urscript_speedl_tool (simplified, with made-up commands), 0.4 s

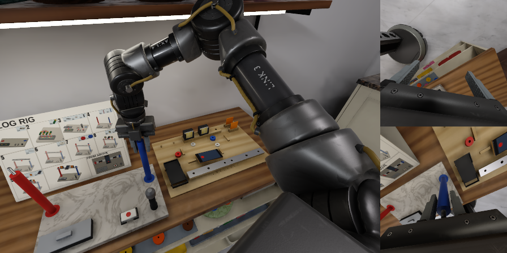R -167 431 423, 0 100 0, 99 0 12, 31. L -511 391 -103, 0 100 0, -91 0 42, 110. Base. Head -38 38. Camera 625, 0 62 78, 100 0 0

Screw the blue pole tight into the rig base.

right: speedl(in_tool([-0.001, 0.000, 0.000, 0.01, 0.01, -2.09]), a=5)
right: rq_move(182)
left: speedl(in_tool([0.000, 0.000, 0.000, 0.00, 0.00, 0.00]), a=5)
left: rq_move(0)
set_base([0.000, 0.000, 0.000])
set_head([0.00, 0.00])
